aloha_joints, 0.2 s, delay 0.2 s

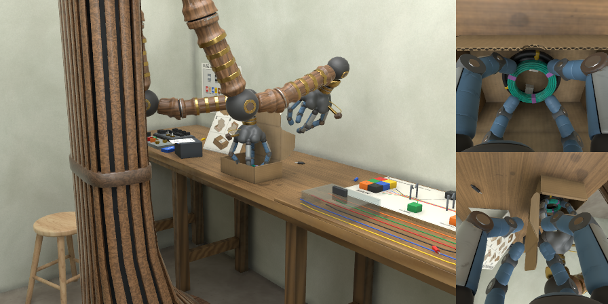R joints 6 19 -3 92 40 -116 -139, 628 -118 230, -14 58 -81, -85 34 39, 44, tips 0 -32 179, 32 0 179, 0 32 179, -32 0 179. L joints -62 0 37 97 -1 -95 -15, 505 47 41, 4 0 -100, -77 64 -3, 71, tips 0 45 178, 45 0 178, 0 -46 178, -46 0 178. Torso joints 588. Base. Camera -645 -1663 594, 51 83 -23, 85 -52 -1
[-1.082, -0.005, 0.638, 1.691, -0.017, -1.652, -0.253, 0.37, 0.000, 0.045, 0.178, 0.045, 0.000, 0.178, 0.000, -0.046, 0.178, -0.046, 0.000, 0.178, 0.113, 0.327, -0.059, 1.599, 0.704, -2.021, -2.430, 0.23, 0.000, -0.032, 0.179, 0.032, 0.000, 0.179, 0.000, 0.032, 0.179, -0.032, 0.000, 0.179, 0.588, 0.000, 0.000, 0.000]

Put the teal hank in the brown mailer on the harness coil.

[-1.081, -0.006, 0.638, 1.692, -0.016, -1.652, -0.253, 0.40, 0.000, 0.049, 0.178, 0.049, 0.000, 0.178, 0.000, -0.049, 0.178, -0.049, 0.000, 0.178, 0.113, 0.327, -0.059, 1.599, 0.703, -2.021, -2.430, 0.23, 0.000, -0.032, 0.179, 0.033, 0.000, 0.179, 0.000, 0.032, 0.179, -0.032, 0.000, 0.179, 0.588, 0.000, 0.000, 0.000]
